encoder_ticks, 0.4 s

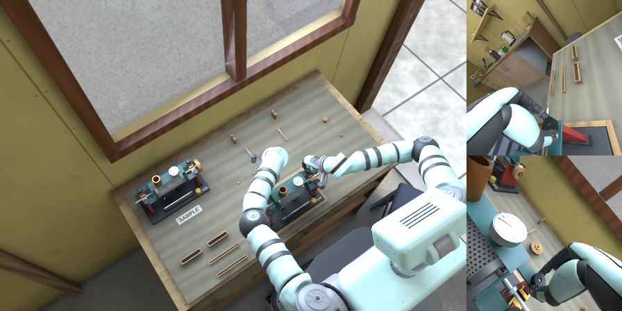R joints 42 46 -63 113 47 -84 92, 440 -130 149, 0 0 -100, 99 15 0, 8, tips 12 25 104, 13 54 105, 6 38 53. L joints 72 13 -82 55 137 -142 -120, 442 88 149, -1 1 -100, 61 -79 -1, 8, tips 13 -25 104, 13 -54 106, 6 -37 53. Torso joints 385. Base. Camera 50 435 1609, 37 -22 -90, -56 -83 -3
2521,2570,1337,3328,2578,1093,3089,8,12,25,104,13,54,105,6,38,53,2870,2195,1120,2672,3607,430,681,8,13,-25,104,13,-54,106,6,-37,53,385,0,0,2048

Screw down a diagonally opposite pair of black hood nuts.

2530,2579,1349,3347,2606,1067,3098,12,12,22,104,13,57,106,6,38,53,2891,2216,1110,2706,3638,426,704,11,13,-23,104,13,-56,105,6,-37,53,385,0,0,2048
